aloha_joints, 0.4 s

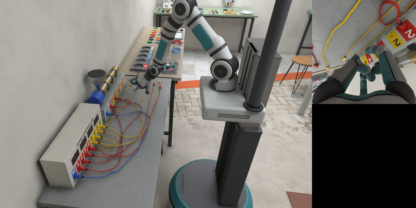R joints 27 38 124 0 -25 0, 579 -260 81, 60 -31 -74, 65 -34 68, 38, tips 0 28 100, 19 -6 147, 16 21 107, -17 21 107, -20 -6 147. Torso joints 736. Base. Camera 290 1096 872, 9 -82 -56, -99 -11 0
[0.464, 0.657, 2.168, 0.006, -0.428, 0.002, 0.24, 0.000, 0.028, 0.100, 0.019, -0.006, 0.147, 0.016, 0.021, 0.107, -0.017, 0.021, 0.107, -0.020, -0.006, 0.147, 0.736, 0.000, 0.000, 0.000]

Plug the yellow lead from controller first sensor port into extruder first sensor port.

[0.518, 0.662, 2.131, 0.531, -0.397, -0.264, 0.24, 0.000, 0.028, 0.100, 0.019, -0.007, 0.147, 0.016, 0.021, 0.108, -0.016, 0.022, 0.108, -0.020, -0.006, 0.147, 0.736, 0.000, 0.000, 0.000]
